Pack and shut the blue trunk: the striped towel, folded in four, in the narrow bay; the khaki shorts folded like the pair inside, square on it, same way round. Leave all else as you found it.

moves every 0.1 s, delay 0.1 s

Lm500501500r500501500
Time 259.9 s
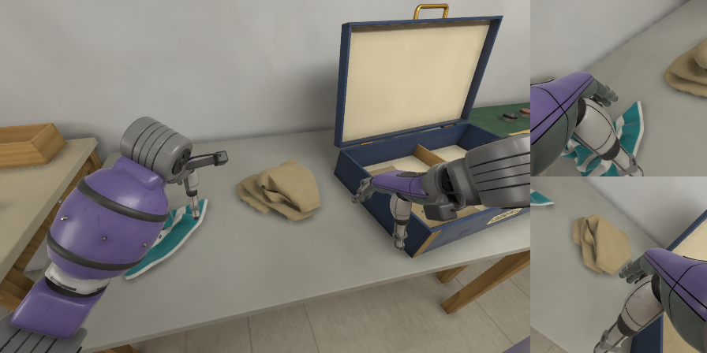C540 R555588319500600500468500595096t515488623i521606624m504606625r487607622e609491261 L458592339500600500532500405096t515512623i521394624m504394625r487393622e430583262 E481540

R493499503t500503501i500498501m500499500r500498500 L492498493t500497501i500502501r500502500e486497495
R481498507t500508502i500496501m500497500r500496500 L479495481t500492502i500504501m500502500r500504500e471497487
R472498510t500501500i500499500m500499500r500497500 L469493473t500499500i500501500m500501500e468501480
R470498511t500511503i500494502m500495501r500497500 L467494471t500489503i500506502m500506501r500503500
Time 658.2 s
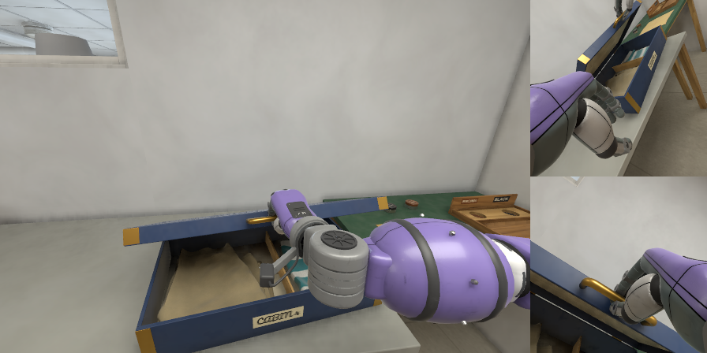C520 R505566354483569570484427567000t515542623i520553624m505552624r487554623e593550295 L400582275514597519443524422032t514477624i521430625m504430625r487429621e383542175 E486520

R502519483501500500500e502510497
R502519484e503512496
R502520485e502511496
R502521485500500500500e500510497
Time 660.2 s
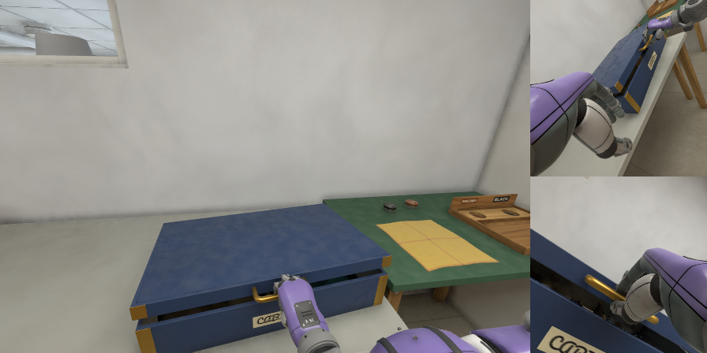C520 R508606341482564574485423563000t515544622i520553624m505552623r487554623e593570289 L400582275514597519443524422032t514477624i521430625m504430625r487429621e384542175 E486520

hold
hold
R500503495
R500506495
R500507494500500499500t503517492r501495498
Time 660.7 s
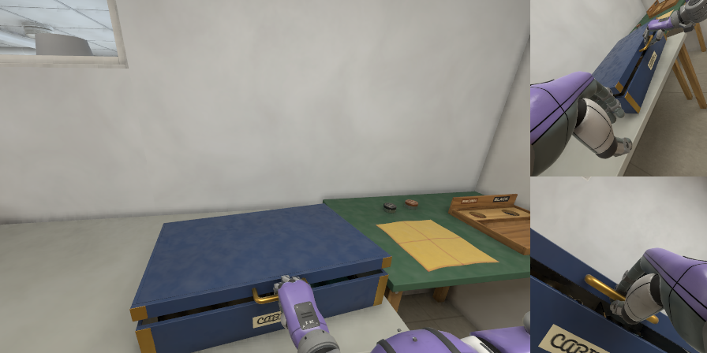C520 R508607341482564574485423563000t515544622i520553624m505552623r487554623e593571289 L400582275514597519443524422032t514477624i521430625m504430625r487429621e383542175 E486520

R500507494
R500507495
R500507495
R500507495
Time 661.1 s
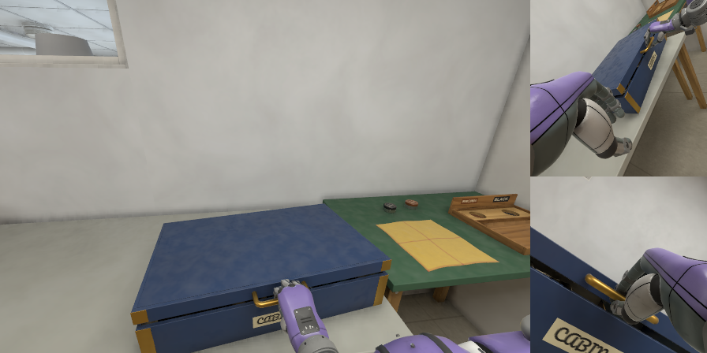C520 R508609341482564575485423562000t515544622i520553624m505552623r487553623e592572289 L400582275514597519443524422032t514477624i521430625m504430625r487429621e383542175 E486520

R500507495500500500500
R500507495
R500507495t503517493
R500505495
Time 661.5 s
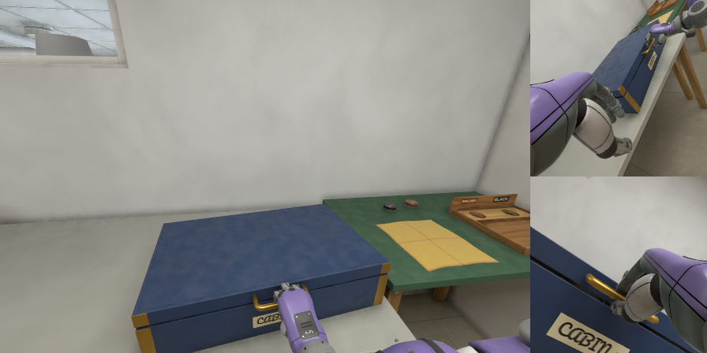C520 R508611341482563575485423561000t515544622i520553624m505552623r487553623e592574288 L400582275514597519443524422032t514477624i521430625m504430625r487429621e383542175 E486520

R500503495
Ri500491497
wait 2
R500502495m500498499
R500503495
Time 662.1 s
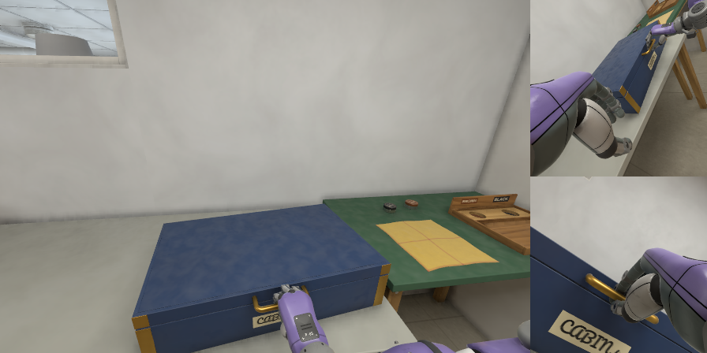C520 R508612341482563575485423562000t515544623i521553625m505552623r487553623e592574288 L400582275514597519443524422032t514477624i521430625m504430625r487429621e383542175 E486520

R500504495
R500504495
R500505495
hold
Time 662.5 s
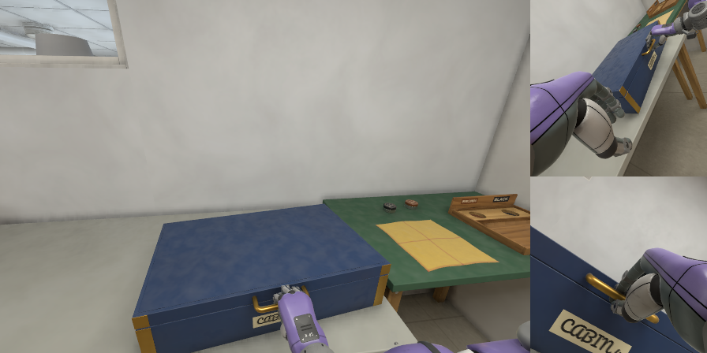C520 R508613341482563575485422561000t515545622i521554625m505552623r487553623e592574288 L400582275514597519443524422032t514477624i521430625m504430625r487429621e383542175 E486520

R500505495
Ri499489496
hold
Rm500497499
R500507496t502512495i499491497m500498500r501496498
Rt501504499i500497499m500499500r500499499
R500505496t500499500i500500499m500501500r500501500
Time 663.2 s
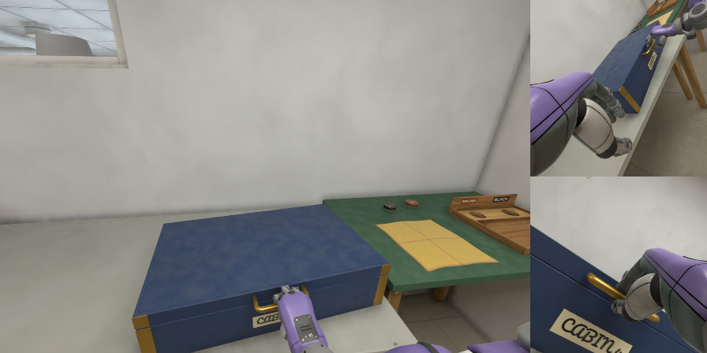C520 R508613341481563575485422561000t515545622i521556626m504552624r487554623e591575288 L400582275514597519443524422032t514477624i521430625m504430625r487429621e383542175 E486520

Rt500498500i500501500r500501500
R501504496t500500499i500498500m500500499r500499500
R501503496t500500499i500499500m500500499r500499500e499498502
R501502497t500497500i500501499m500503500r500502499
Rt500489501i500510499m500510500r501508499
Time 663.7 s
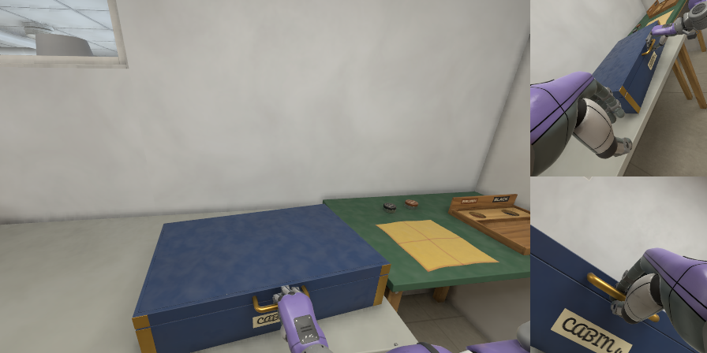C520 R508613341481563575485422561000t515544622i521557626m504553623r487556624e591574289 L400582275514597519443524422032t514477624i521430625m504430625r487429621e384542175 E486520

R501503497t500487502i500510499m500512501r500512498
Rt500489502i500507500m500510501r501511498
Ri500501500m500503501r500504499
Ri500499500m500500501r500499500
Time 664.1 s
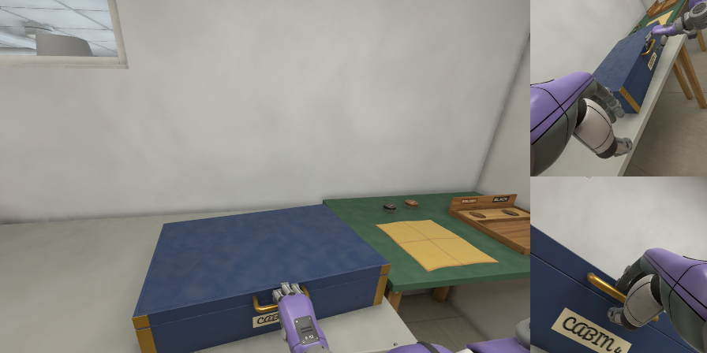C520 R508613340482564575485423562019t515532624i521566625m504565624r487567621e591574289 L400582275514597519443524422032t514477624i521430625m504430625r487429621e383542175 E486520

Rt500496500i500501500m500501500r500500501
Rm500502500
Rt500496500i500502500m500503500r500502500
R500500499t500497500i500503500m500503500r500502500
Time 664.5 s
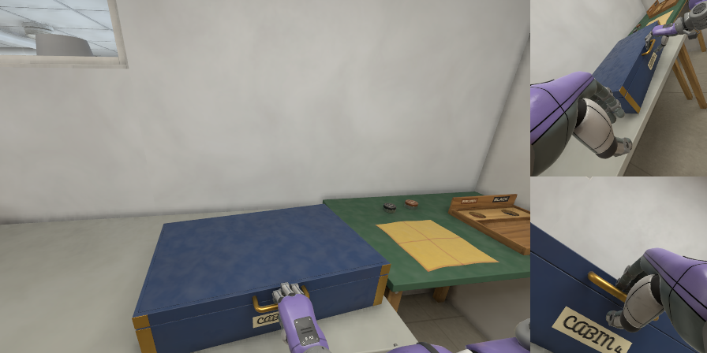C520 R508613340482564575485423562024t515528624i521567625m504566625r487568622e591574289 L400582275514597519443524422032t514477624i521430625m504430625r487429621e383542175 E486520

R500499499r500502500
R501497498
R501495496t501499500
R501495494
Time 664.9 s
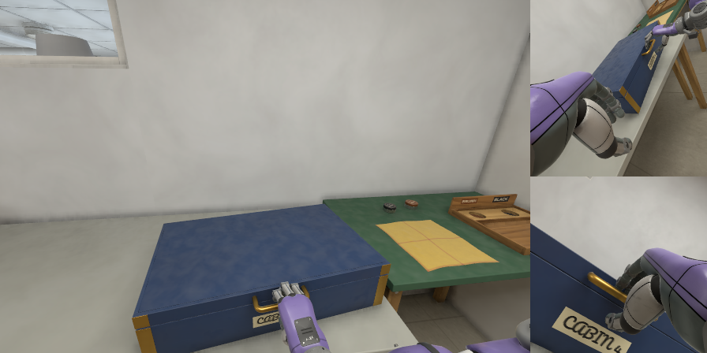C520 R508613340482564575485423562029t514525624i521569625m504569625r487570622e592574289 L400582275514597519443524422032t514477624i521430625m504430625r487429621e384542175 E486520

R502495494t500499500m500501500r500501500
R502495494
R501495495i500501500
R501495495
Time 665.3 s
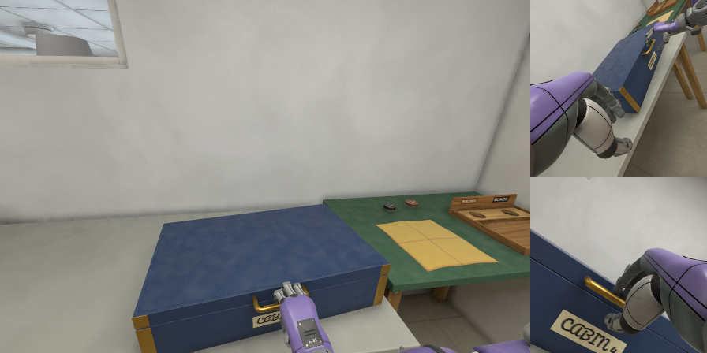C520 R509610337482564575485423562031t515524624i521570625m504570625r487571622e593573288 L400582275514597519443524422032t514477624i521430625m504430625r487429621e383542175 E486520

R502495494t500498500i500502500m500502500r500502500
R504494493
R506492491t500496500i500503500m500503500r500503500
R507492491
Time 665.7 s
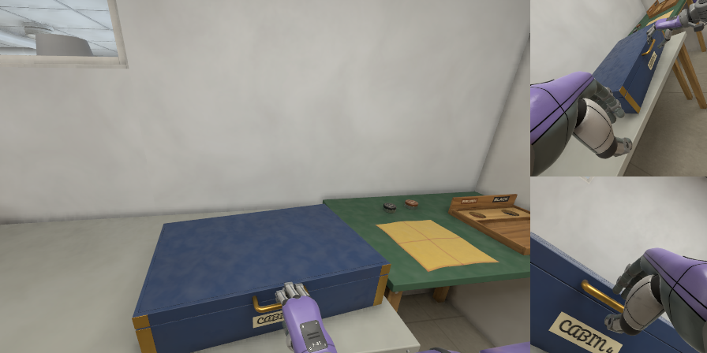C520 R510608334482564575485423562034t515523624i521571625m504571625r487572622e595573287 L400582275514597519443524422032t514477624i521430625m504430625r487429621e384542175 E486520

R507492491t500497500i500503500m500503500r500503500
R507493491t500498500
R507493491t500497500i500503500m500503500r500503500
R508493491e508493496
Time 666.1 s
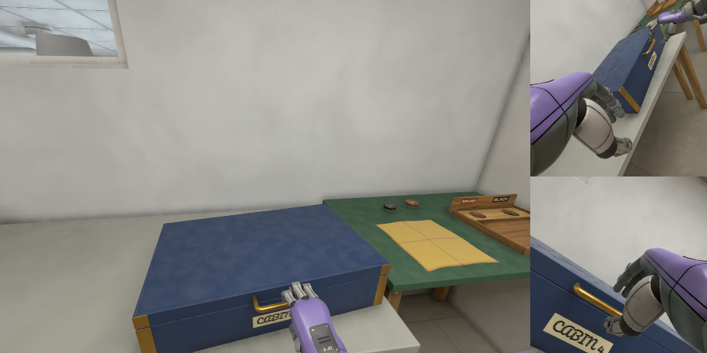C520 R513605330482564575485423562040t515520624i521575625m504575625r487575622e598571285 L400582275514597519443524422032t514477624i521430625m504430625r487429621e383542175 E486520

R509493490t500497500i500503500m500503500r500502500e510491496
R515494491500498500500t500497500m500503500r500503500
R522496491499496500500i500502500
R527497491499495500500t501497500i500503500m500503500r500503500
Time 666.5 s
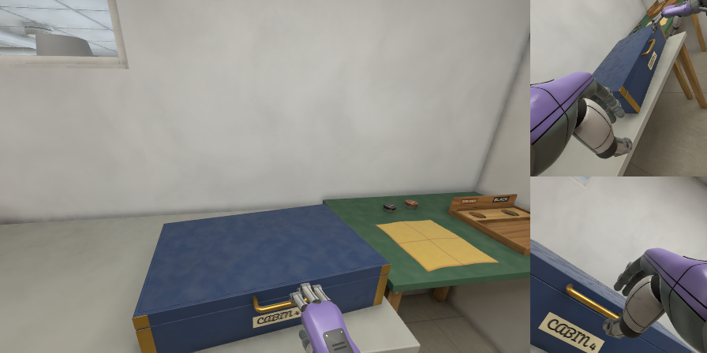C520 R518602326481564575484423562046t514516624i521578625m504578625r487578622e603567281 L400582275514597519443524422032t514477624i521430625m504430625r487429621e384542175 E486520

R527497491499495500500t501497500
R526498491498495499500t500496500i500504500m500503500r500503500
R525498491499495500500i500502500
R527498492499496500500t500496500i500504500m500503500r500504500
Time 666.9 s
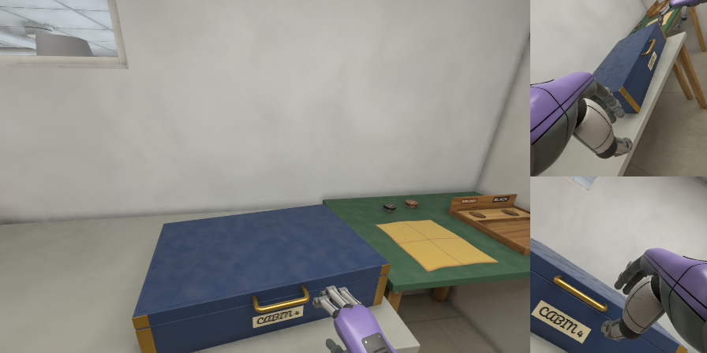C520 R531600321475566571478425562054t515512624i521581625m504581625r487581622e618555265 L400582275514597519443524422032t514477624i521430625m504430625r487429621e384542175 E486520

R525498493499496500500
R515499495499497500500i500502500
hold
hold
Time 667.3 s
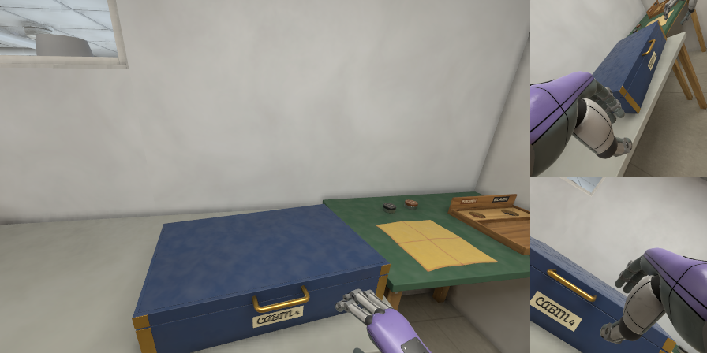C520 R539600319472567569475425562060t515509624i521584625m504584625r487585622e622548256 L400582275514597520443524422032t514477624i521430625m504430625r487429621e383542176 E486520

hold
hold
hold
hold
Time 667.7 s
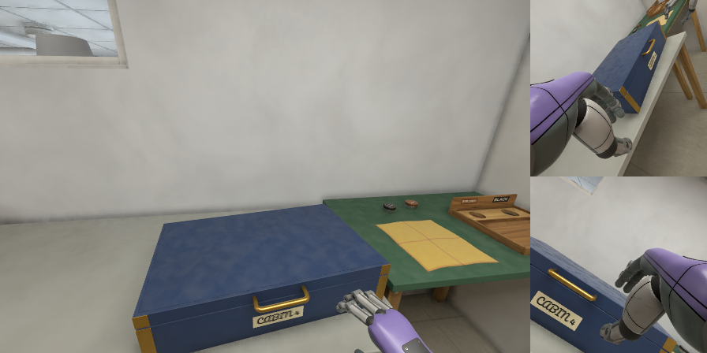C520 R539600319472567569475425562060t515509624i521584625m504584625r487585622e622548256 L400582275514597519443524422032t514477624i521430625m504430625r487429621e383542175 E486520

hold
hold
hold
hold
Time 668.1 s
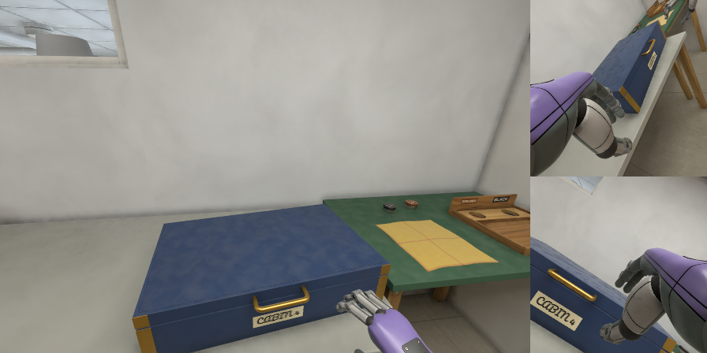C520 R539600319472567569475425562060t515509624i521584625m504584625r487585622e622549256 L400582275514597519443524422032t514477624i521430625m504430625r487429621e383542175 E486520

hold
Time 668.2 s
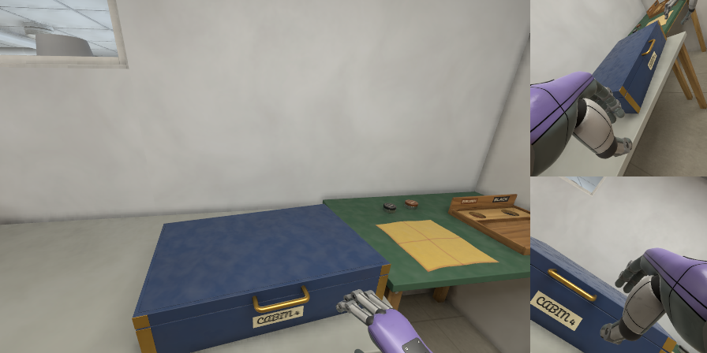C520 R539600319472567569475425562060t515509624i521584625m504584625r487585622e622549256 L400582275514597519443524422032t514477624i521430625m504430625r487429621e383542175 E486520

hold
hold
hold
hold
hold
R501500500
done
